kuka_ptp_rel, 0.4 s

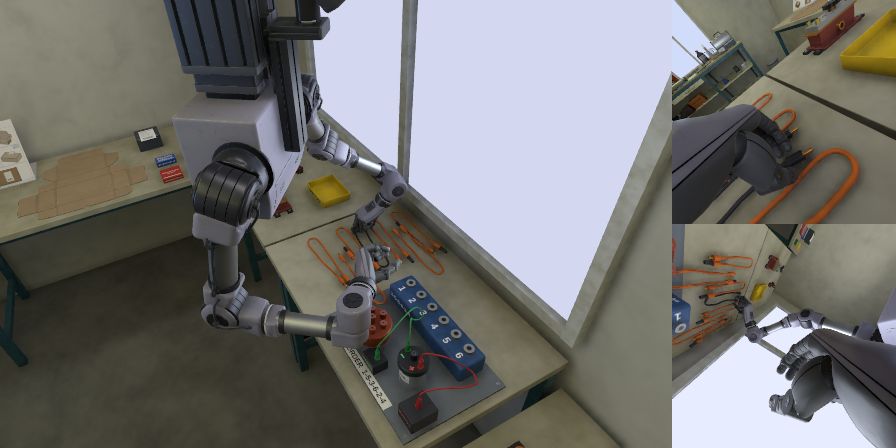R joints -19 -1 110 -96 86 5, 318 -1 1170, 67 74 -10, -74 67 0, 29, tips 15 24 124, 22 69 125, 5 69 125, -11 40 66, -27 38 59. L joints -7 38 54 -136 93 3, 163 491 841, -3 8 -100, 90 44 0, 23, tips 15 -29 124, 22 -67 126, 5 -66 125, -11 -40 65, -27 -37 59. Torso joints 757. Base. Camera 416 -835 1983, -21 74 -64, 97 22 -6

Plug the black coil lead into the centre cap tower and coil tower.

R: GRIP(29.0)
L: PTP_REL {A1 -4.19, A2 1.29, A3 11.52, A4 2.76, A5 4.94, A6 9.52}
L: GRIP(24.3)
L: SET_thumb({thumb_x 0.0, thumb_y -1.8, thumb_z -0.2})
L: SET_index({index_x -0.7, index_y 1.8, index_z -0.4})
L: SET_middle({middle_x 0.0, middle_y 0.9, middle_z -0.2})
